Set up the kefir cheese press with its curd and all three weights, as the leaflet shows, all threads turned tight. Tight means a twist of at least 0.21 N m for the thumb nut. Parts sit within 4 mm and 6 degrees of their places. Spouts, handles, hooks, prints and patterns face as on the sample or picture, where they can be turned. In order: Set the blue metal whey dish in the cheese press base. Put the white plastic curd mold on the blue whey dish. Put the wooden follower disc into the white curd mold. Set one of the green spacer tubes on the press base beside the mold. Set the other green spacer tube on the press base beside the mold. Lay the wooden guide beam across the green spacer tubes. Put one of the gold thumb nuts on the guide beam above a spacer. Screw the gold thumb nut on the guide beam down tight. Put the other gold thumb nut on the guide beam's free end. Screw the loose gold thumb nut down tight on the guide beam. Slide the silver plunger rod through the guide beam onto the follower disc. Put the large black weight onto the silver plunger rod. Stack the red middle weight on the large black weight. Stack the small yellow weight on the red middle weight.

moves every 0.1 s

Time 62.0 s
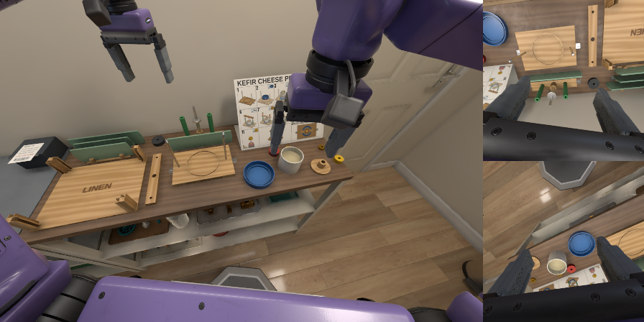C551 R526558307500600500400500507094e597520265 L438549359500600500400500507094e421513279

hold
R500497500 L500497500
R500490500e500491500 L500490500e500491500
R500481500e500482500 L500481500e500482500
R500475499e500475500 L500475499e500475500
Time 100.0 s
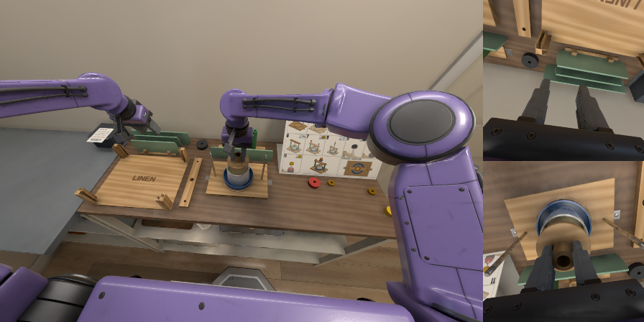C551 R494615349500600500400500506029e557539298 L415598368503591542400500507040e393522268

hold
hold
R501500500
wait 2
R500506500
R500512500
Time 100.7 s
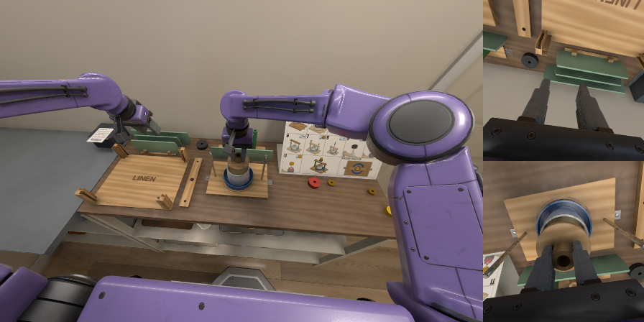C551 R494616349500600500400500507029e557540299 L415599368503591542400500507040e393522268

R500516500
R500515500
R500514500
R500514499
R500514500
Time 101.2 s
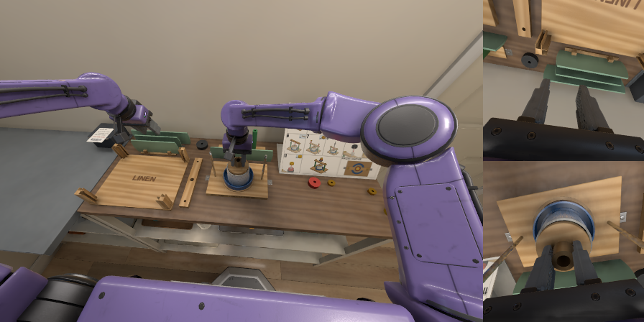C551 R494623349500600500400500507029e557542300 L415599368503591542400500507040e393522268

R500514500
R500513500
R500511500e502507503
R500507500
hold
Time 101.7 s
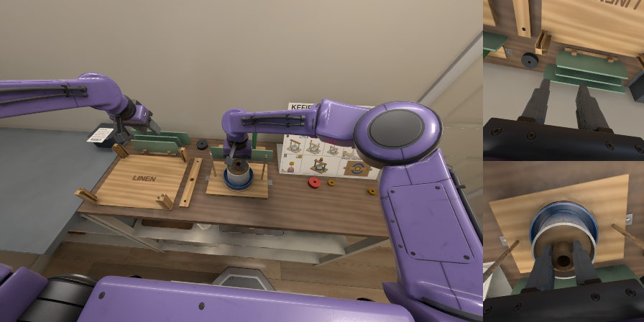C551 R494629349500600500400500507029e556545301 L415599368503591542400500507040e393522268

hold
hold
R500500499500500500517
hold
hold
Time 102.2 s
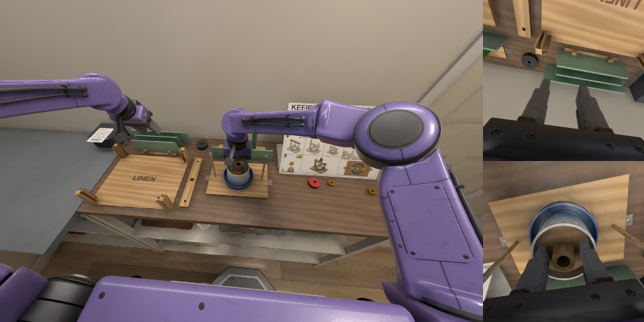C551 R493629349500600500400500507046e556545301 L415599368503591542400500507040e393522268

hold
R500495500
R500488500
R503477505502499500500
R508466514505498500500
R515463528509496500497
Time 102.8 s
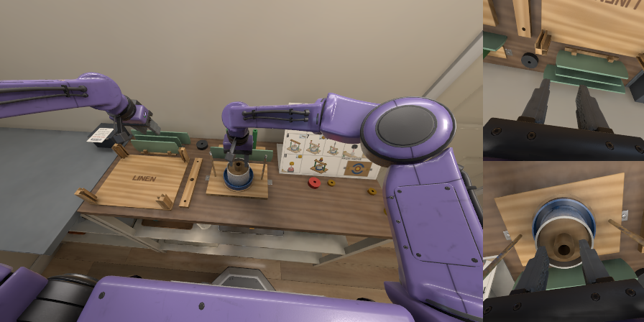C551 R494622350500600502400500505046e558542300 L415599368503591542400500507040e393522268

R523467542514495499500e513492496
R528476552517493499500e516498498
R530481558519493500500e517502500
R530485558520492500497e516505502
R528488558520493501500
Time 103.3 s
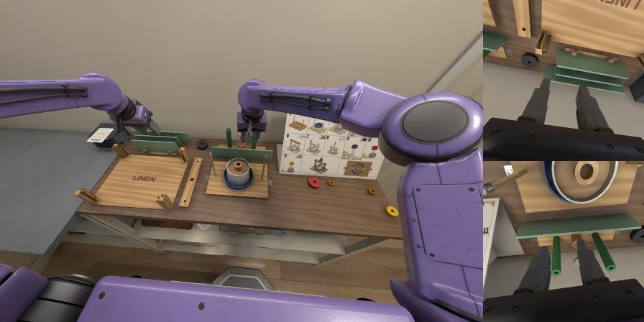C551 R506611373498596527400500495040e564540299 L415599368503591542400500507040e393522267

R523494549516494501500
R515502536511496501500
R508506521506498500500
R503506509503499500500
hold
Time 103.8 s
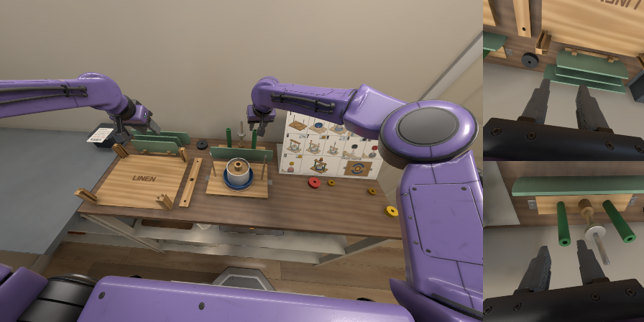C551 R512610388495591541401500489040e566544300 L415598368503591542400500507040e393522267

hold
hold
hold
R499507504
R498516507
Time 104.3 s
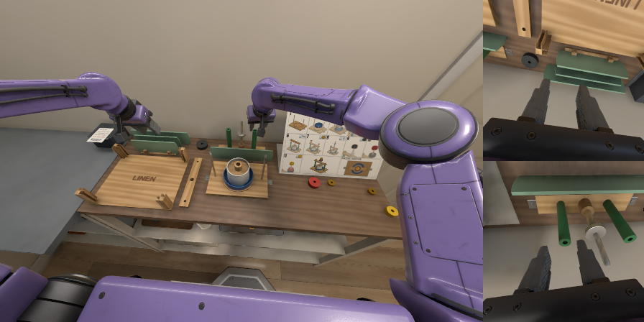C551 R512611388495591542401500489040e566544301 L415598368503591542400500507040e393522268

R497527511
R498532514
R498528513e491523509
R499520510
R499510505
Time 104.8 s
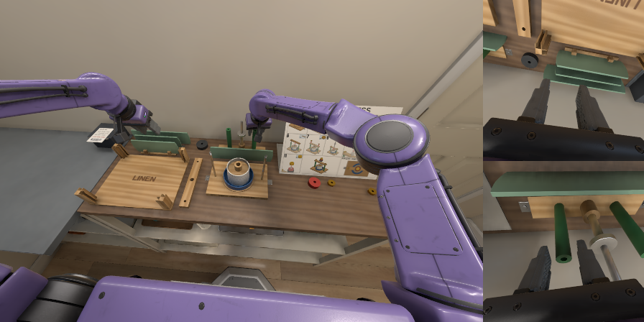C551 R511623393495591542401500489040e562553304 L415599368503591542400500507040e393522267

hold
hold
hold
R501500500500500500473
hold
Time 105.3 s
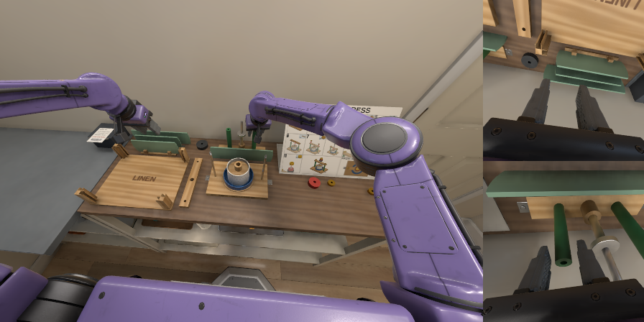C551 R511624394495591542401500489029e562554305 L415599368503591542400500507040e393522268

hold
hold
R500496500
R500489500
R500476497500500500490
R501462491500501500500
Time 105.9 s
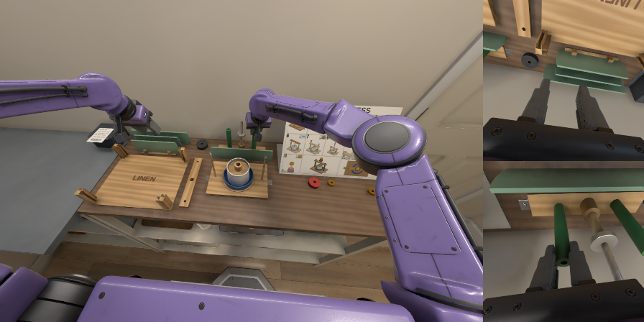C551 R511621394495591542401500489020e562553304 L415599368503591542400500507040e393522267

R503452480500502500500e514468487
R505450468499503500500e520462481
R506453459500504500500e523459476
R507456455500505500500e522459472
R507458453499506500500e521462470
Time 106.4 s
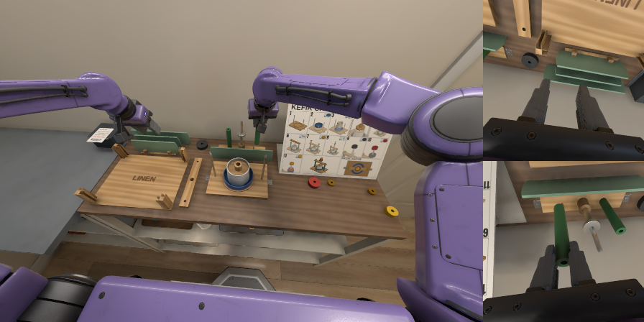C551 R514600381497590543400500494020e570536295 L415598368503591542400500507040e392522268

R507458452499506500500
R507459452499505500500
R508460451499505500500
R507464453499505500500e515475466
R507469457499505500500e513480470
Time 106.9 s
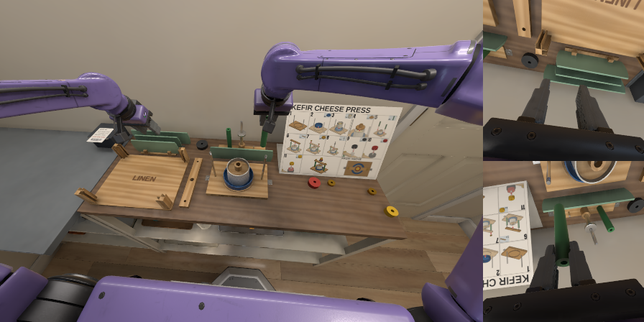C551 R517581359500590543400499502020e579521280 L415599368503591542400500507040e393522268

R505478465499504499500e510486476
R504488475499503499500
R502497486499502500500
R501502494
R500503498
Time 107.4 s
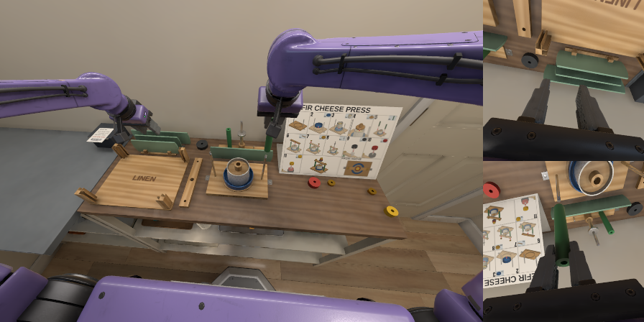C551 R519576349503591542400500507020e582517273 L415598368503591542400500507040e393522268

hold
hold
hold
R500506500
R499511500499500500500
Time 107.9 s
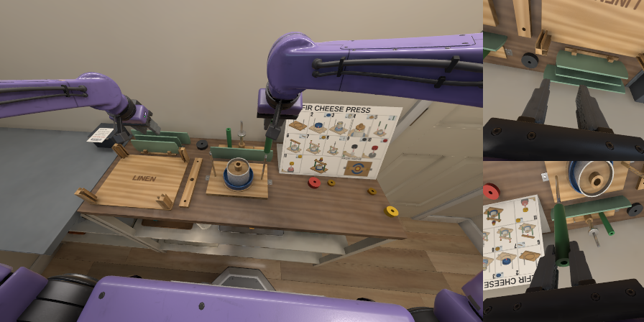C551 R519578349503591542400500507020e582517273 L415598368503591542400500507040e393522268

R500515500
R500515500
R500515500
R500514499
R500513499
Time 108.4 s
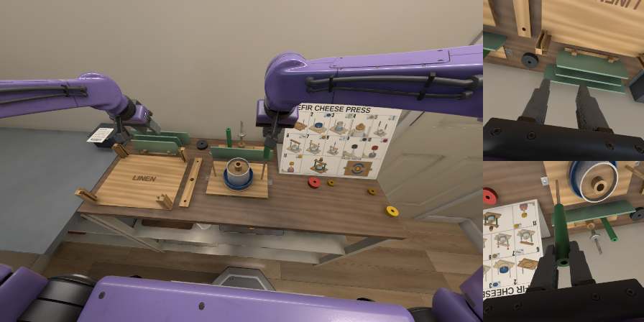C551 R519584348503591541400500507020e581518274 L415598368503591542400500507040e393522268

R500512500
R500508500
hold
hold
hold
R500508500e502504505
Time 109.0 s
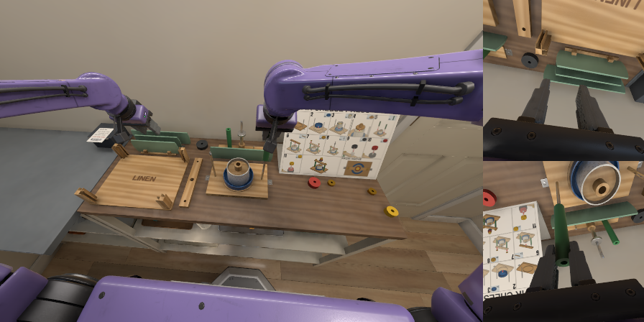C551 R519587348503591541400500507020e581518275 L415598368503591542400500507040e393522268

R500518500
R500534500
R500545500e496509513
R500552500e495512517
R500553500e493513518
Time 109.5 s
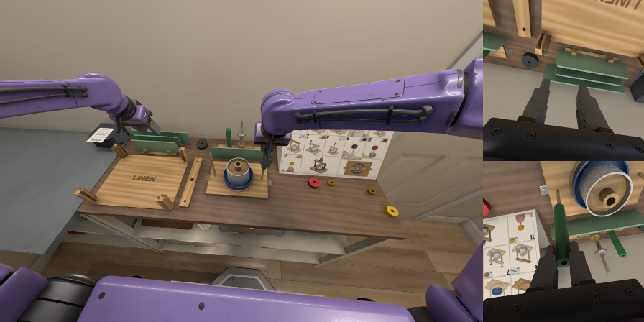C551 R518602349503591541400500507020e580521280 L415599368503591542400500507040e393522268

R500549499e491512517
R500544499
R501532499
R500521500
hold
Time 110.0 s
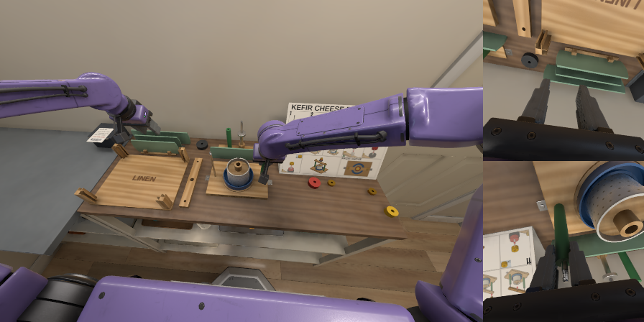C551 R519620348503591541400500507020e576526286 L415599368503591542400500507040e393522267

R500503499
hold
hold
R500501500
R500501500499500500520
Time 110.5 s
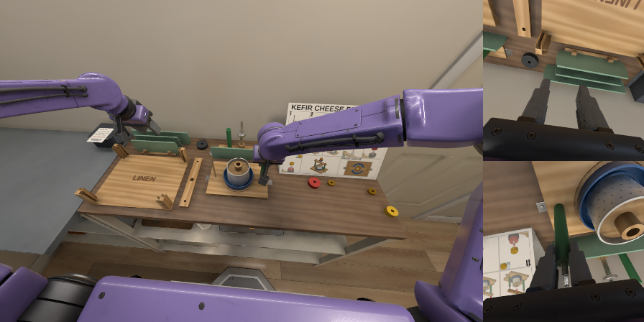C551 R518621348502591541400500507020e576526286 L415599368503591542400500507040e393522268

hold
hold
hold
R500498500 L501500500
R500492497 L507501502
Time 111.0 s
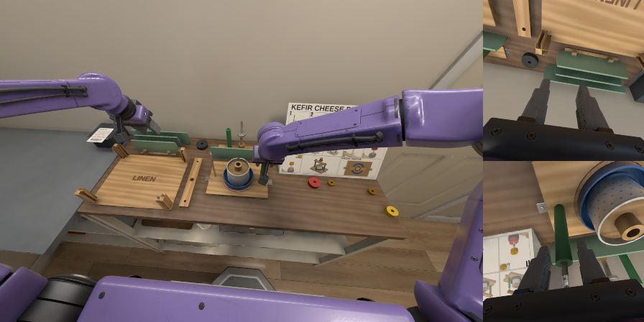C551 R518621348502591541400500507040e576526286 L415599368503591542400500507040e393522268

R500483493 L516502505
R502469485e513487482 L530503509
R508458480e521485474 L544504513
R524459478498500500500e534489469 L554506515
R541468479495500500500e545496467 L559506516
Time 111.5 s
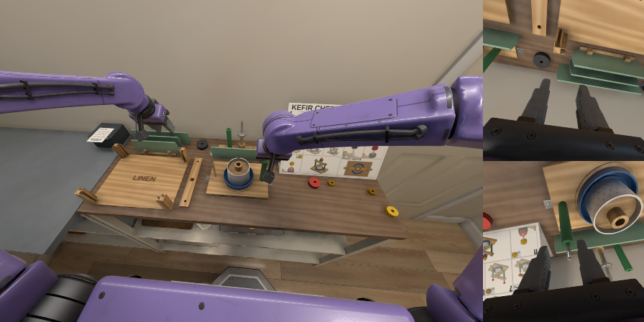C551 R522608342502591541400500506040e583521278 L429600372503591542400500507040e402519276

R556483484493500501500e551507470 L560507517
R563495488492500501500e552515472 L560507518
R565504492492500500500e549522475 L559508518
R564509494493500500503e545525476 L559508518
R564513496493501500500e541528478 L558508518
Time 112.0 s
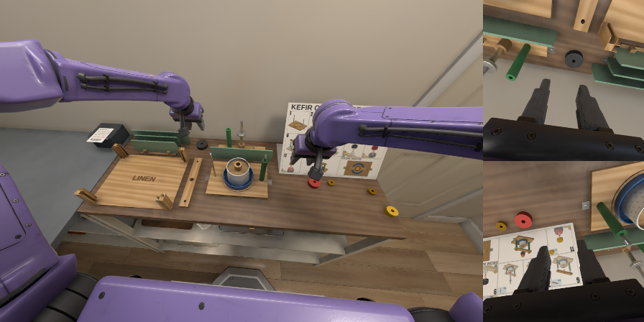C551 R548604337501595531400499506041e606527265 L455604380502591542400500507040e420520288

R564515497493501500500e537529478 L558509518
R565516497493501500500e532530479 L556510519
R565516497493500500500e528530479 L551512518
R564516497492500500500e524529481 L537512515
R564516497492500499500e521529483 L523512511
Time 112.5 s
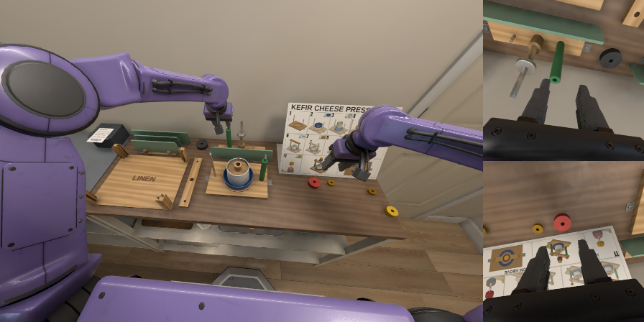C551 R576611336500598521400499506043e620541255 L479609388503591542400500507040e438527298

R564516497493500499500 L509507507
R564516497493500499500
R564517497493501500500 L499500501
R564518497493501500503
R564521497493500500500e506517497
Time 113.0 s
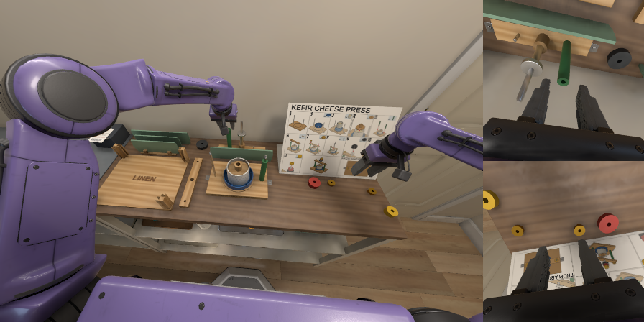C551 R605618335500599510400499507046e627552250 L481611390503591542400500507040e440529300

R562523497493500499500e504515502
R559527497493500499500e502512507
R553530497494500499500
R537529498
R521525499
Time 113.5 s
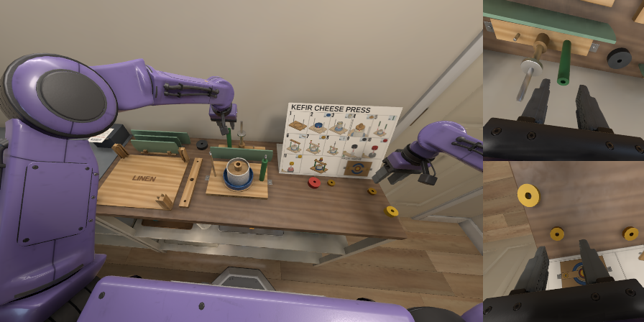C551 R629630334499600501400499506046e628557252 L481611390503591542400500507040e440529300

R508515500
R503507499
hold
hold
R500500500
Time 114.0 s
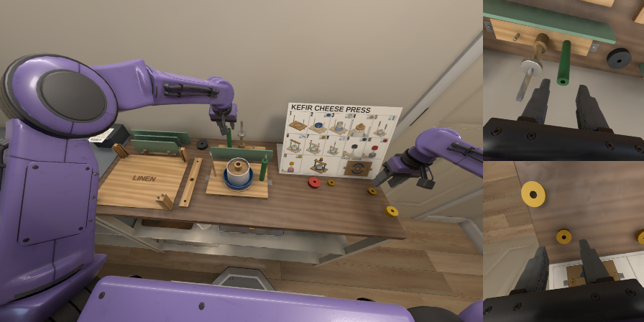C551 R631634334500600501400500506046e628558253 L481611390503591542400500507040e440529300

hold
hold
R499500500
R499500501
R499500501499500500500
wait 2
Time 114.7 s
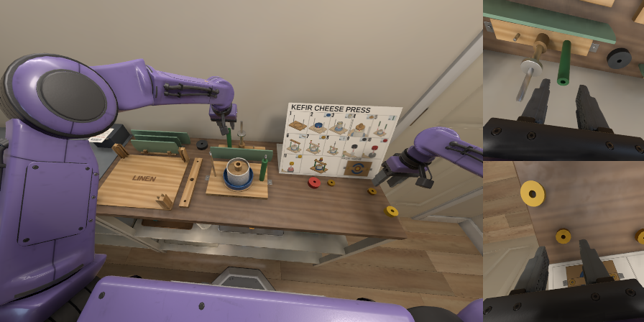C551 R631634335500600500400500506046e627557254 L481611390503591542400500507040e440529300

hold
L500507503
L500515507
L501526513
L501532515
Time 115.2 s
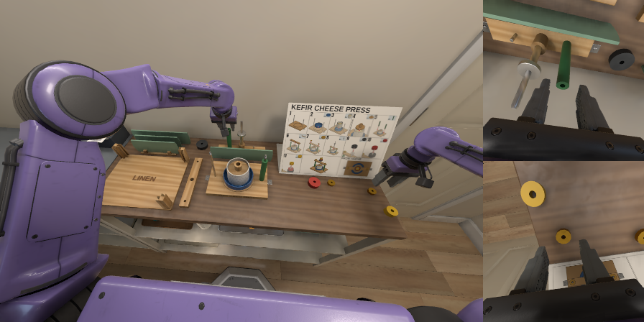C551 R631634335500600500400500506046e627557254 L481615393503591542400500507040e441532303

L501529513
L501521509
L500510505
hold
hold
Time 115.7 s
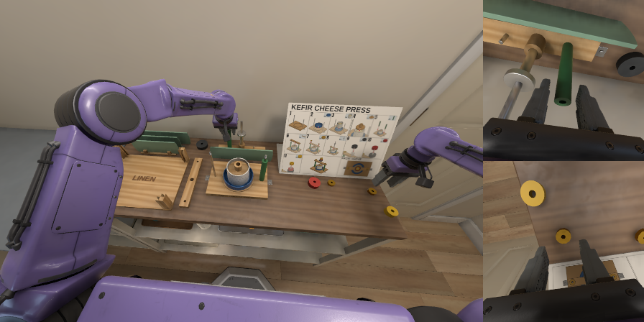C551 R631634335500600500400500506046e627557254 L482624397503591542400500507040e443539307

hold
L500500500500499500472
hold
hold
hold
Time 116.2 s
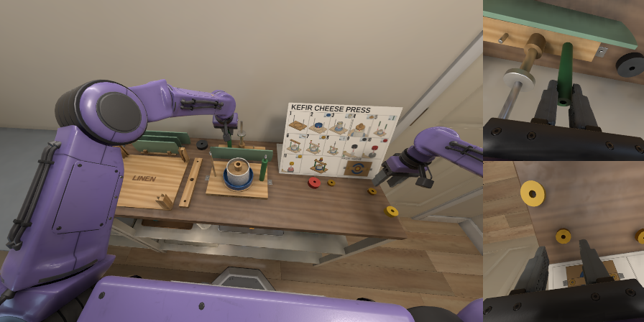C551 R631634335500600500400500506046e627557254 L482624397503591542400500506021e444539306

L500495500
L500488500
L499475497
L497462491
L494453481
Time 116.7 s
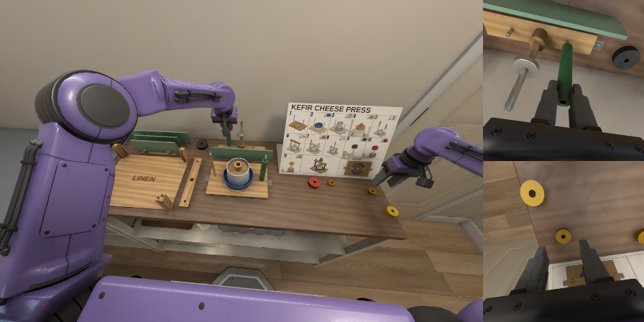C551 R631634335500600500400500506046e627557253 L481615395503591542400500506021e443535304

L491451470e480463472
L488453461
L487456456
L486458454
L486459454
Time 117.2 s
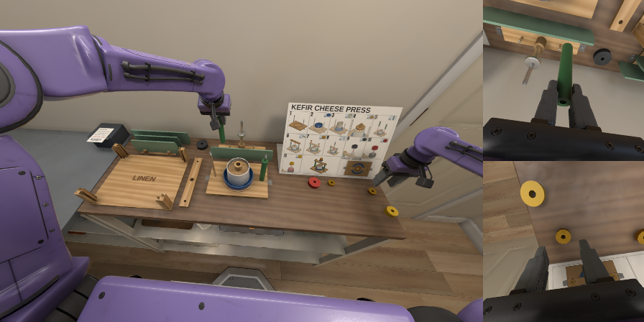C551 R631634335500600500400500506046e627557254 L476594377503590543400500506021e434518288

L486459453
L486460453e474478455
L486464454
L487469458
L490478466e477494472
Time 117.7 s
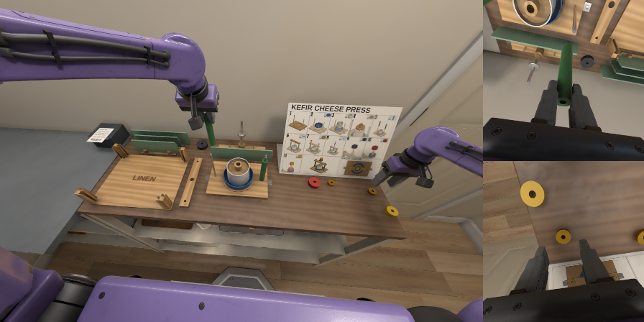C551 R631634335500600500400500506046e627557254 L471579359503590543400500506021e423508268

L493488477e479499484
L496497487e483502495
L498502495e489503500
L499504498e493503503
hold
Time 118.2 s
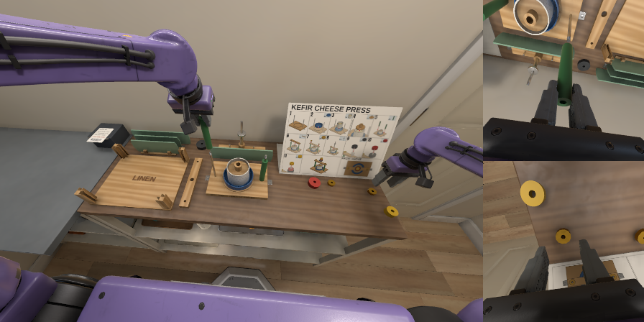C551 R631634335500600500400500506046e628557254 L469577352503591542400500506021e417508265

hold
hold
L500505500499500500500
L500511500499500501500e498503507
L500515500e496505510
L500515500e494505510
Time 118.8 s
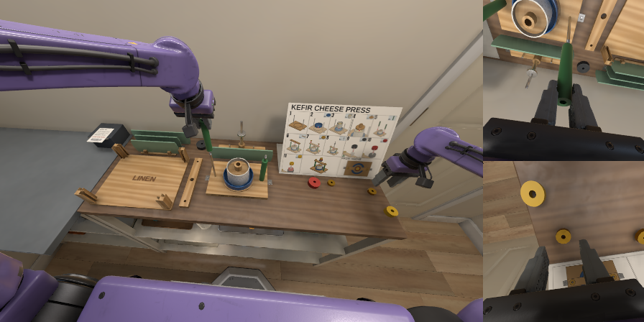C551 R631634335500600500400500506046e627557254 L469579352502591541400499506021e416509267

L500515500e495505509
L499515499e495505508
L499514499e495506508
L500512500e495505508
L500508500e497504506
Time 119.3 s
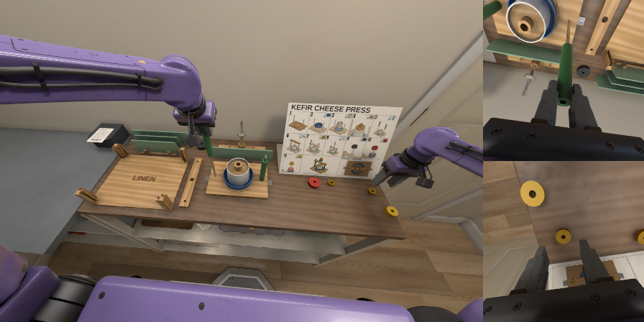C551 R631634335500600500400500506046e627557254 L469586352502591541400499506021e413511271

hold
hold
hold
L500508500
L500518500
